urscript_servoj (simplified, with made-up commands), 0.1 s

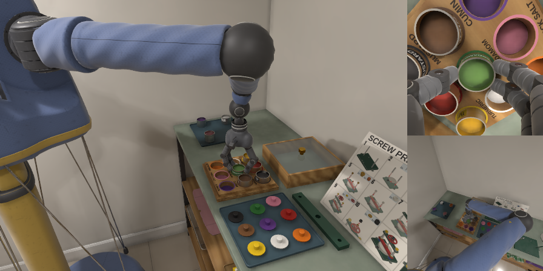R joints 93 64 -121 111 -63 -9 25, 614 -453 54, 0 0 -100, -34 94 0, 46, tips 0 -35 176, 15 33 178, -15 33 178. Torso joints 860. Camera -100 -1161 749, 53 70 -47, 77 -63 -6
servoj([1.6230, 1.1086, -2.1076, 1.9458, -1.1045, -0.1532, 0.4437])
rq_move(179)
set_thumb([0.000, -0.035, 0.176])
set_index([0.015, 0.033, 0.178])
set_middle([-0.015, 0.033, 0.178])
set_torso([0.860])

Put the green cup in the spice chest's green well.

rq_move(173)
set_thumb([0.000, -0.037, 0.176])
set_index([0.015, 0.036, 0.178])
set_middle([-0.015, 0.036, 0.178])
